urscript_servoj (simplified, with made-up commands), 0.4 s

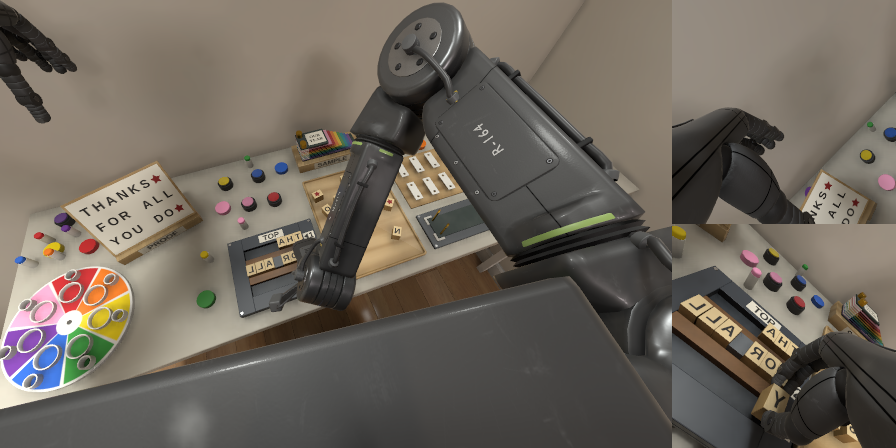R joints 97 -1 -135 133 34 -81 146, 313 10 53, -1 4 -100, 99 12 0, 22, tips 12 22 104, 20 56 105, 5 56 105, -8 35 47, -18 34 43. L joints 148 62 -125 117 91 -71 52, 482 260 393, 0 0 -100, -100 0 0, 81, tips 13 10 103, 18 -89 104, 3 -90 105, -11 -90 102, -24 -88 86. Torso joints 738. Base. Head -13 61. Camera 117 -13 590, 47 -10 -88, -22 -98 0
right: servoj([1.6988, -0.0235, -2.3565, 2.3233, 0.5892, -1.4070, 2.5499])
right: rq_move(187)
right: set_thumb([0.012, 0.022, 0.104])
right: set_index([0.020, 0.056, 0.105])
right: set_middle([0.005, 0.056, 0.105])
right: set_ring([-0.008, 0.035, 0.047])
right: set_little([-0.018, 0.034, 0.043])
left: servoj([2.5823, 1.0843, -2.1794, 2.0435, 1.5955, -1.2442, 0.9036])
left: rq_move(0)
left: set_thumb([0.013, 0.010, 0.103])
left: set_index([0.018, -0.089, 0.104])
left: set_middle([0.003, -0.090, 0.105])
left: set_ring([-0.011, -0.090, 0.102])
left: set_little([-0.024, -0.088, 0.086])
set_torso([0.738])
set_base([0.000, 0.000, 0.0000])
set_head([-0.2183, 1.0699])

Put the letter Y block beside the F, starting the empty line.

right: servoj([1.6699, -0.0208, -2.3835, 2.3068, 0.5496, -1.4064, 2.5595])
right: rq_move(234)
right: set_thumb([0.014, 0.033, 0.102])
right: set_index([0.020, 0.050, 0.104])
right: set_middle([0.005, 0.051, 0.104])
right: set_ring([-0.008, 0.036, 0.046])
right: set_little([-0.018, 0.035, 0.043])
